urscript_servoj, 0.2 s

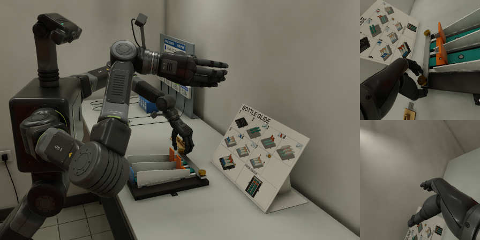R joints 96 59 -44 127 -134 91 -36, 471 -244 547, 83 54 -11, 54 -84 -8, 96, tips 15 -12 123, 21 106 124, 4 106 125, -13 107 122, -28 104 102. L joints 97 63 -115 104 93 -33 -8, 475 252 57, 0 0 -100, -70 71 0, 45, tips 15 -17 124, 24 -77 125, 6 -77 125, -10 -40 66, -21 -39 60. Torso joints 317. Base. Camera 275 -1138 721, 13 93 -35, 99 -13 2
servoj([1.6756, 1.0235, -0.7765, 2.2114, -2.3410, 1.5875, -0.6264]) # right
rq_move(0) # right
set_thumb([0.015, -0.012, 0.123]) # right
set_index([0.021, 0.106, 0.124]) # right
set_middle([0.004, 0.106, 0.125]) # right
set_ring([-0.013, 0.107, 0.122]) # right
set_little([-0.028, 0.104, 0.102]) # right
servoj([1.6949, 1.0967, -2.0039, 1.8074, 1.6279, -0.5816, -0.1461]) # left
rq_move(136) # left
set_thumb([0.015, -0.017, 0.124]) # left
set_index([0.024, -0.077, 0.125]) # left
set_middle([0.006, -0.077, 0.125]) # left
set_ring([-0.010, -0.040, 0.066]) # left
set_little([-0.021, -0.039, 0.060]) # left
set_torso([0.317])
set_base([0.000, 0.000, 0.0000])

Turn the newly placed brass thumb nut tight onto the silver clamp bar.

servoj([1.7003, 1.0989, -2.0011, 1.8108, 1.6294, -0.5886, -0.1443]) # left
rq_move(137) # left
set_thumb([0.015, -0.016, 0.124]) # left
set_ring([-0.010, -0.040, 0.065]) # left
set_little([-0.021, -0.039, 0.059]) # left
set_base([0.000, 0.000, -0.0002])
